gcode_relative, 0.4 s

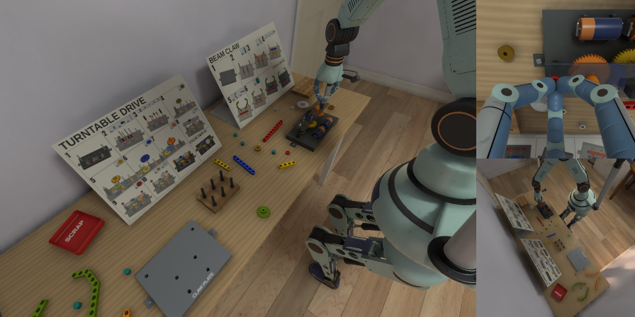R 351 -209 814, 0 0 -100, 50 87 0, 3, tips 0 -9 145, 9 5 146, -9 5 146. Base. Camera 95 562 1355, 46 -46 -76, -76 -65 -6

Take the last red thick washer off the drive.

G91 G1 X0.1 Y0.1 Z4.1 A0.0 B0.0 C0.0 S0.0
M100 (thumb) 0.0 1.9 -0.7
M100 (index) -2.0 -1.1 -1.0
M100 (middle) 3.0 -1.2 -2.0
